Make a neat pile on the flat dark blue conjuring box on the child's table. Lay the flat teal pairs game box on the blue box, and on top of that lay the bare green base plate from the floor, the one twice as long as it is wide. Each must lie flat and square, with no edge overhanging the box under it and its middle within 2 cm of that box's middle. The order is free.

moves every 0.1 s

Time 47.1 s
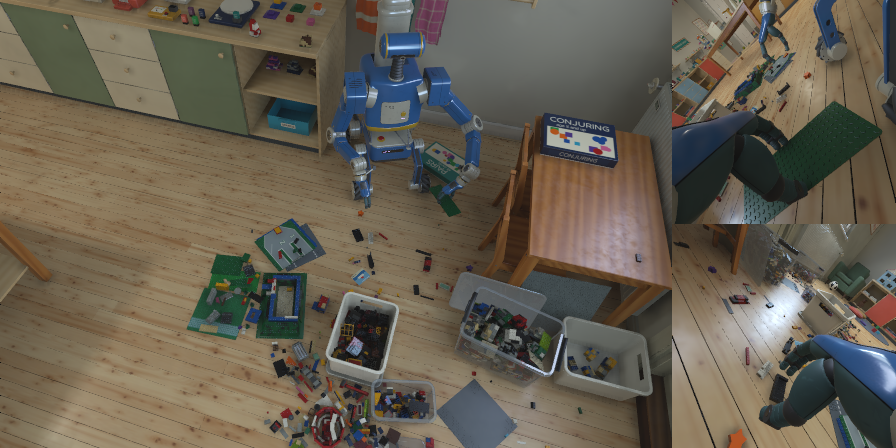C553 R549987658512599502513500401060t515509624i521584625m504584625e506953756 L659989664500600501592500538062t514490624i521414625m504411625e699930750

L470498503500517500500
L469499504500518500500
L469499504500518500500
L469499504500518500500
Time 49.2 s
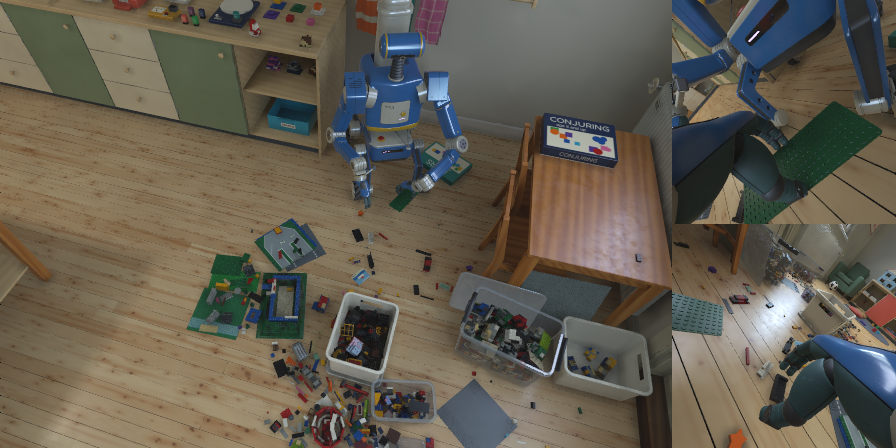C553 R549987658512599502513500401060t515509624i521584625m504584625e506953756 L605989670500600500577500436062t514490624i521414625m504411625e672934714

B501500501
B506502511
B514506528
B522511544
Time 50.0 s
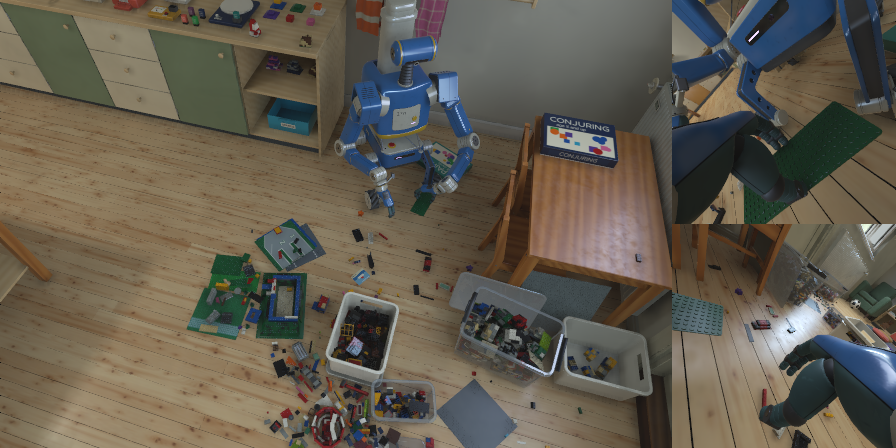C553 R580987642511599504532500405060t515509624i521584625m504584625e519953731 L633990664500600500587500451062t514490624i521414625m504411625e690934720

B503500509
B500495510
B500491518
B502488528
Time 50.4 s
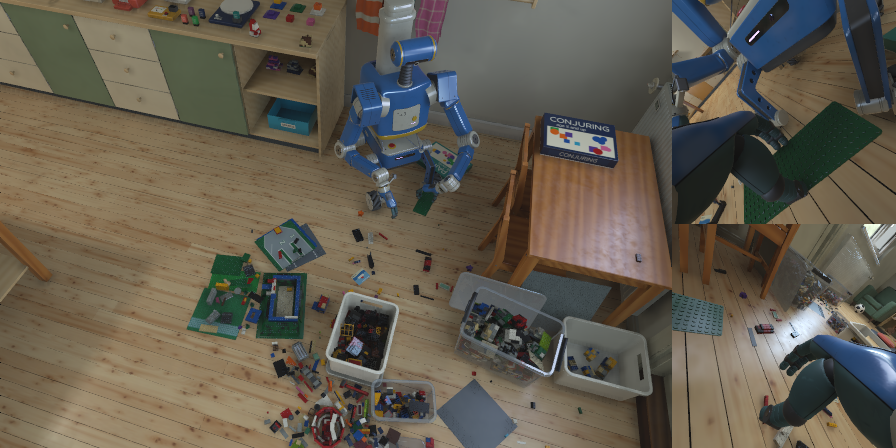C553 R583987640511599504536500407060t515509624i521584625m504584625e519953727 L635989665500600500589500455062t514490624i521414625m504411625e690934722

B503484537
B503480545
B504477553
B505475560
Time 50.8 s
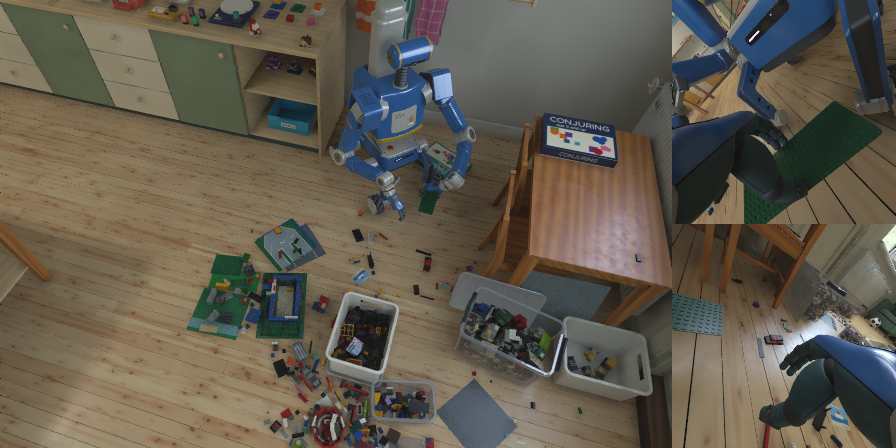C553 R592987636510599506549500413060t515509624i521584625m504584625e516953714 L640989668500600500595500469062t514490624i521414625m504411625e687934732

B506472566
B506470571
B507468575
B507467578
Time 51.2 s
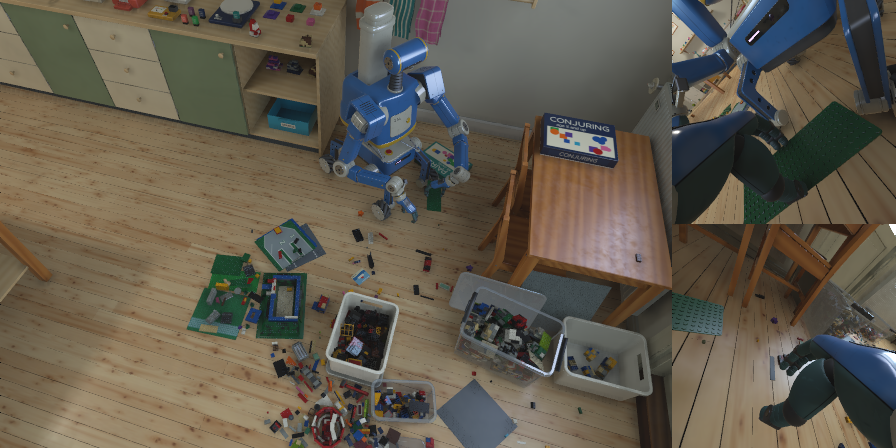C553 R605987632509599508564500423060t515509624i521584625m504584625e517953692 L647989673500600500599500487062t514490624i521414625m504411625e679934746

B507466581
B508465582
B508465583
B507466581
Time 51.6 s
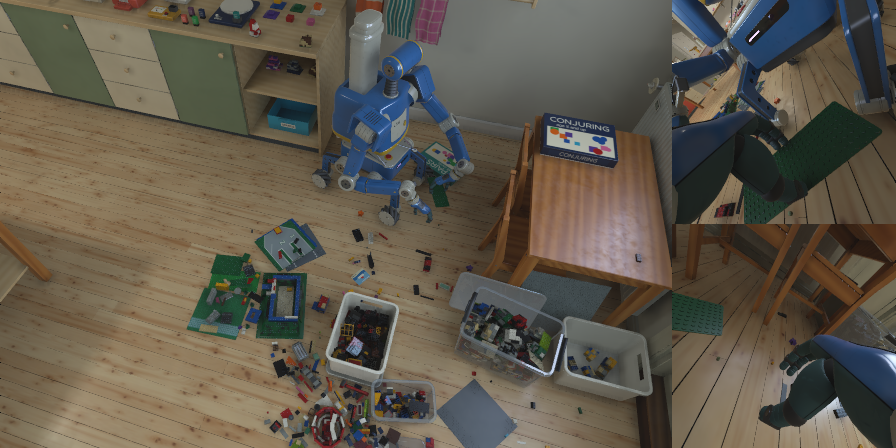C553 R626987631507599510583500444060t515509624i521584625m504584625e523953668 L654989682500600500599500515062t514490624i521414625m504411625e668934759

B507467580
B507468577
B507470571
B506472565
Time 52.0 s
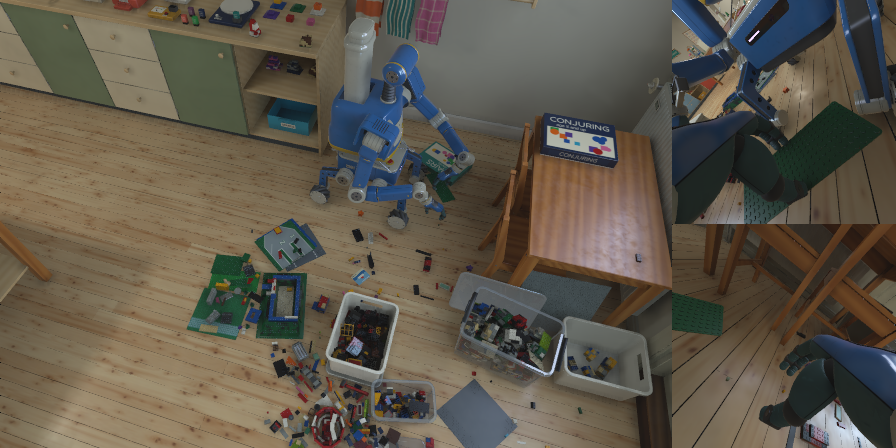C553 R642987635504599511593500464060t515509624i521584625m504584625e534953647 L658989690500600500593500536062t514490624i521414625m504411625e654934769

B505474560
B504477554
B503480547
B503484538
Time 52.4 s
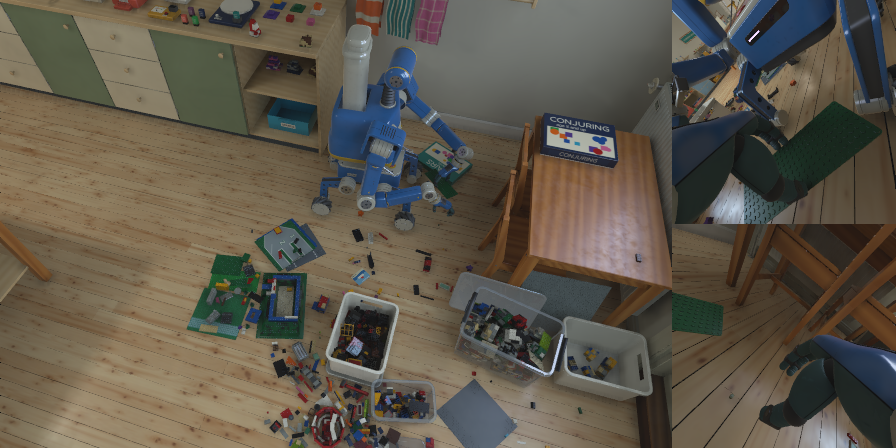C553 R652987639502599512598500479060t515509624i521584625m504584625e545953634 L660989697500600500586500550062t514490624i521414625m504411625e643934774

B502488528
B501492520
B501495511
B501499507
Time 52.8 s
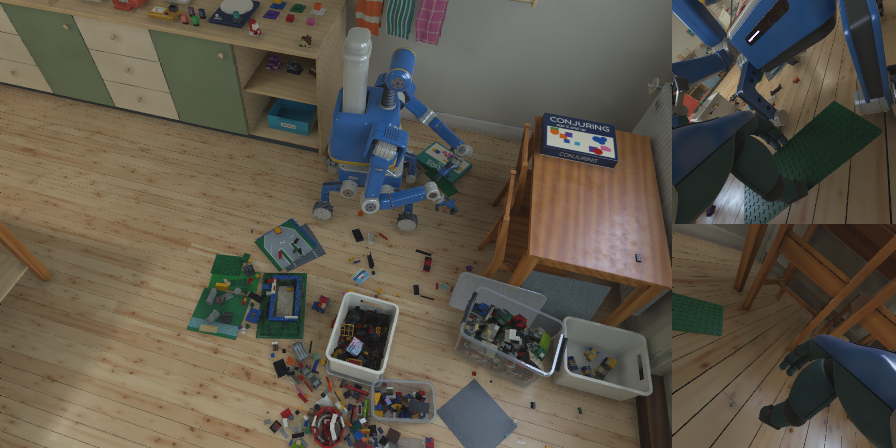C553 R656987641502599512599500484060t515509624i521584625m504584625e549953629 L660989699500600500584500555062t514490624i521414625m504411625e638934776

B502502515
B503505530
B506508546
B507510558
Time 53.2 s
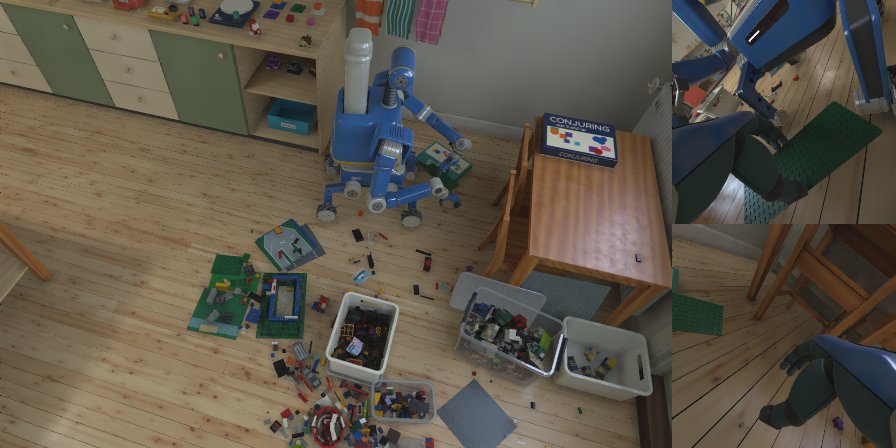C553 R664987654501599512600500494060t515509624i521584625m504584625e557953630 L663989712500600500578500563062t514490624i521414625m504411625e634934784

B508511567
B508510569
B508510567
B507509560
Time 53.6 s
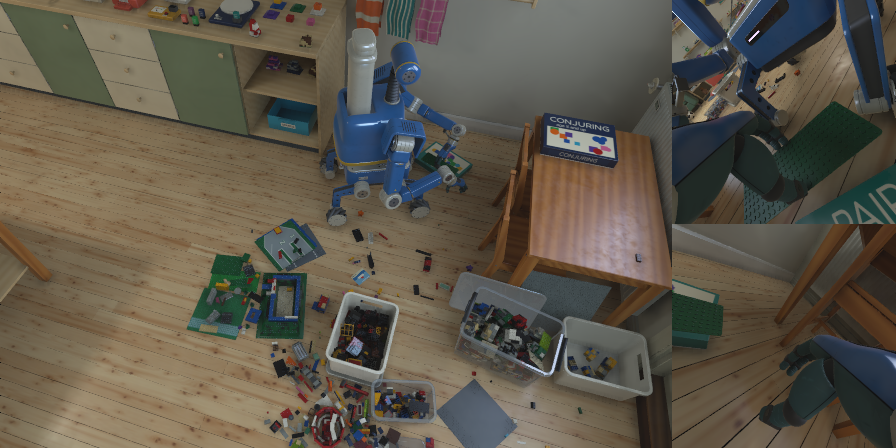C553 R676987681498599512599500514060t515509624i521584625m504584625e577953636 L663989737500600500563500577062t514490624i521414625m504411625e620934802

B505508550
B504506537
B502503520
B502504504
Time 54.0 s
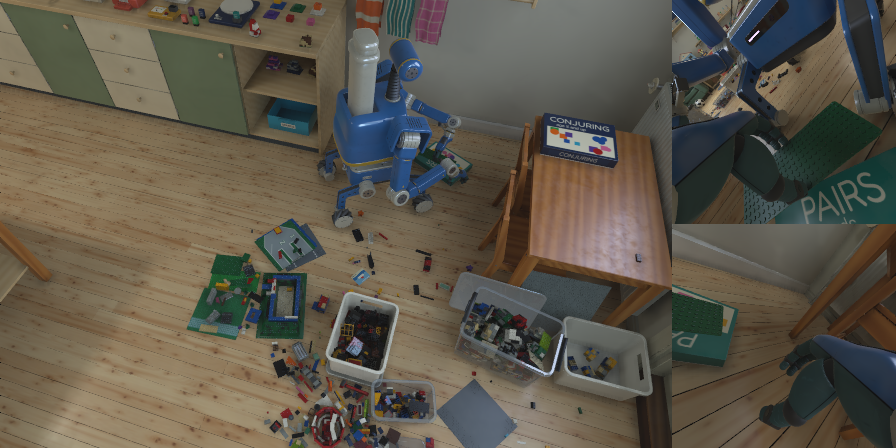C553 R680987694497599511597500523060t515509624i521584625m504584625e587953641 L662989749500600500556500583062t514490624i521414625m504411625e611934811

B507512492
B514525483
B521538476
B525547471
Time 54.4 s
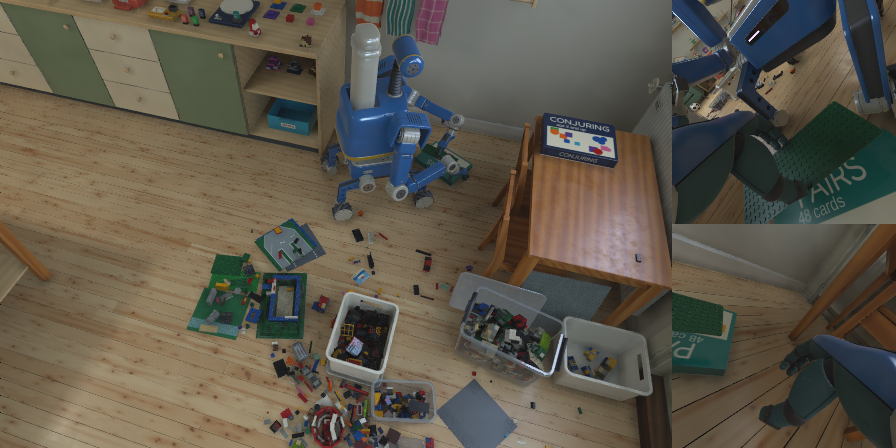C553 R682987699498599512598500519060t515509624i521584625m504584625e586953651 L666989755500600500560500580062t514490624i521414625m504411625e618934819

B528551468
B529551467
B527548469
B523541473
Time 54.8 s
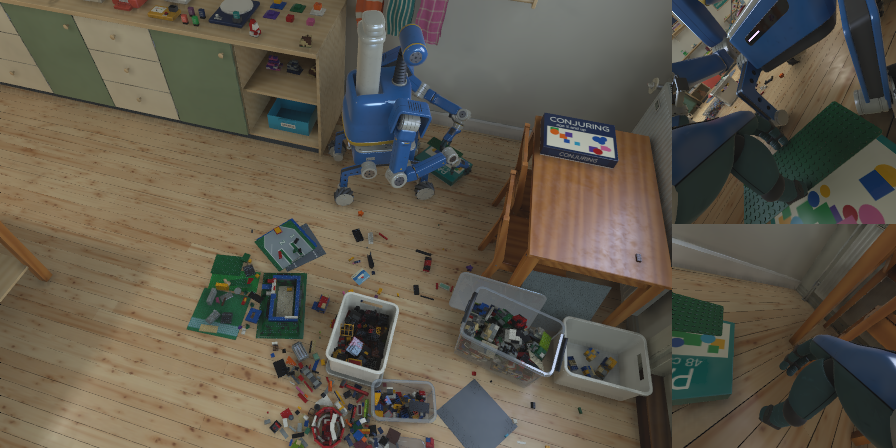C553 R687987713499599512600500509060t515509624i521584625m504584625e587953673 L678989770500600500568500574062t514490624i521414625m504411625e635934837

B517531480
B510518488
hold
hold
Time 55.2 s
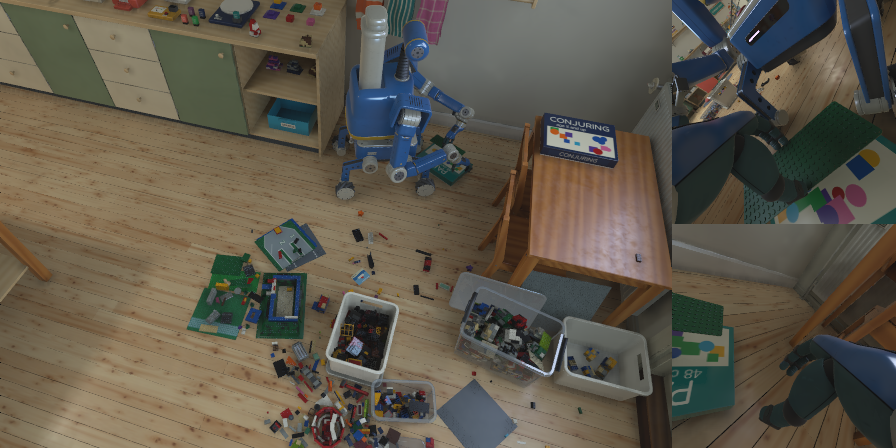C553 R689987717499599512600500506060t515509624i521584625m504584625e588953682 L681989774500600500570500572062t514490624i521414625m504411625e643934844

hold
hold
hold
hold
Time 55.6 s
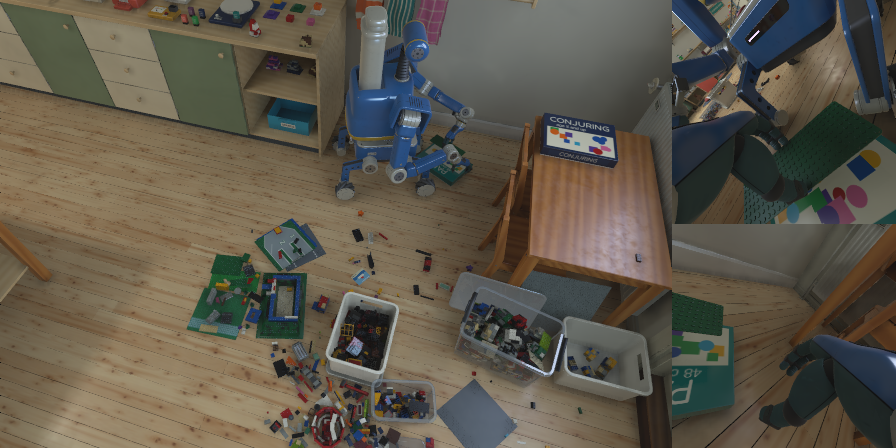C553 R689987716499599512600500506060t515509624i521584625m504584625e588953681 L681989774500600500570500572062t514490624i521414625m504411625e643934844

hold
L500503499
L499509498
L499516497
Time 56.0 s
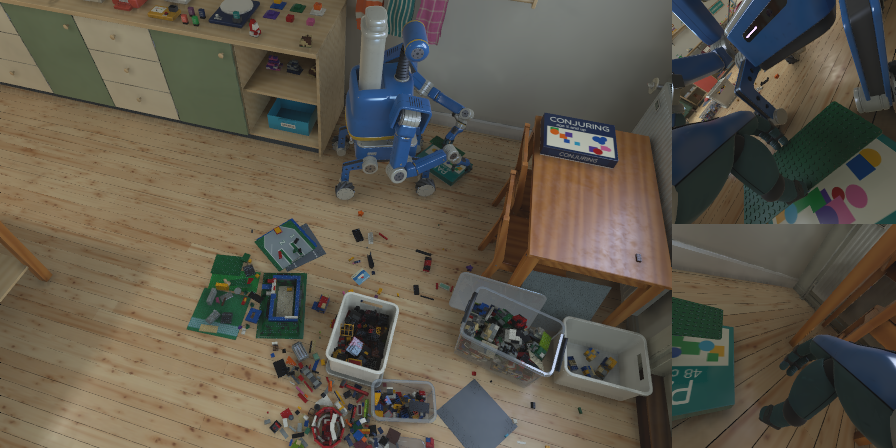C553 R689987717499599512600500506060t515509624i521584625m504584625e588953681 L681992773500600500570500572062t514490624i521414625m504411625e642934843

L499523495
L499530494500501500500
L498534493
L498532494
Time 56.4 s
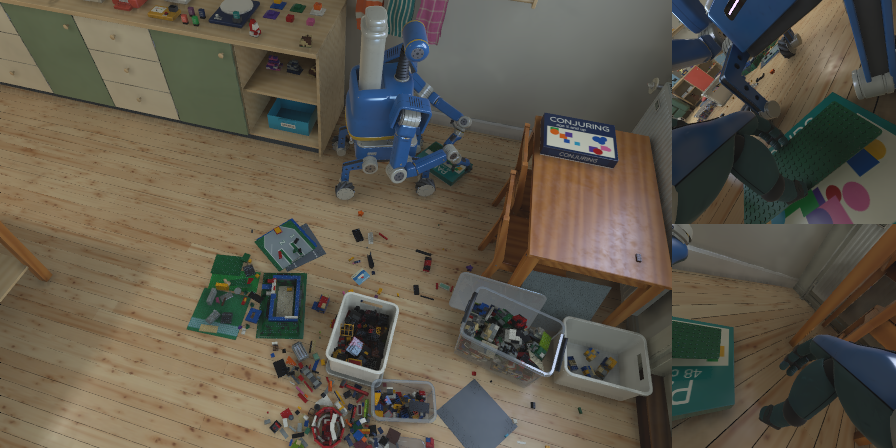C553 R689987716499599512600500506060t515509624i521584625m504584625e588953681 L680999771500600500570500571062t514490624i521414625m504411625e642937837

L499527495
L499521497
L499516498
L500511499
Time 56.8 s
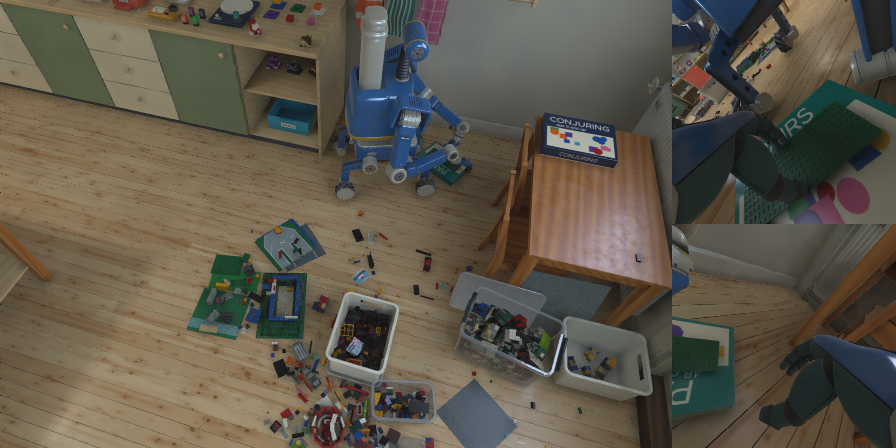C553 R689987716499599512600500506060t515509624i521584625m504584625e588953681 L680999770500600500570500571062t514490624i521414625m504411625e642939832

L500506499
L500503500
L500502500
hold
